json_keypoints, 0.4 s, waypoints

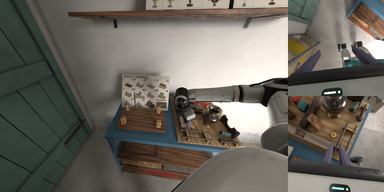R 330 -506 99, -14 -37 -92, -93 37 -1, 22. L 299 229 348, 0 0 -100, 0 -100 0, 128. Base. Head -33 35. Camera 144 -48 604, 69 -45 -58, -54 -84 0
{"right": {"points": [346.6, -461.8, 209.6, 349.1, -514.0, 99.6, 310.6, -498.6, 99.2]}, "left": {"points": [299.3, 229.5, 467.6, 299.5, 155.4, 347.7, 299.3, 303.4, 347.6]}, "base": [0.0, 0.0, 0.000], "head": [-0.576, 0.615]}

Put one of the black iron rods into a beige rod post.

{"right": {"points": [344.7, -482.7, 205.9, 332.5, -530.9, 94.8, 300.3, -504.7, 94.7]}, "left": {"points": [299.5, 229.6, 467.8, 299.6, 155.5, 347.8, 299.4, 303.5, 347.8]}}
